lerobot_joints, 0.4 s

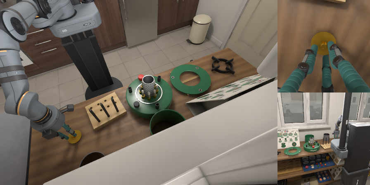R joints 33 -24 73 63 -14 52 8, 661 -162 56, 1 0 -100, 51 86 0, 28. Torso joints 822. Base. Camera 1011 122 687, -56 15 -82, 38 92 -9
{"j1.pos": 32.9, "j2.pos": -23.7, "j3.pos": 72.5, "j4.pos": 62.7, "j5.pos": -13.7, "j6.pos": 51.7, "j7.pos": 7.7, "grip.pos": 22, "t1.pos": 822.0, "forward.pos": 0.0, "left.pos": 0.0, "turn_left.pos": 0.0}

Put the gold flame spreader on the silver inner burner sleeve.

{"j1.pos": 32.1, "j2.pos": -22.8, "j3.pos": 76.6, "j4.pos": 60.5, "j5.pos": -13.1, "j6.pos": 49.5, "j7.pos": 8.2, "grip.pos": 22, "t1.pos": 822.0, "forward.pos": 0.0, "left.pos": -0.1, "turn_left.pos": 0.0}
